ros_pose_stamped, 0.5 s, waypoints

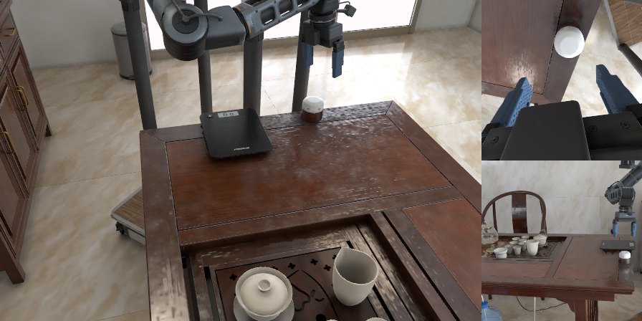R 129 506 167, -6 11 -99, -34 -94 -8, 94. Camera 1133 871 655, -67 -42 -62, -53 85 0
pose: {position: {x: 0.1294, y: 0.5059, z: 0.1665}, orientation: {x: -0.983, y: 0.170, z: 0.040, w: 0.048}}
gripper: {position: 0.0937}

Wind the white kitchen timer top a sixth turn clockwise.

finished: true
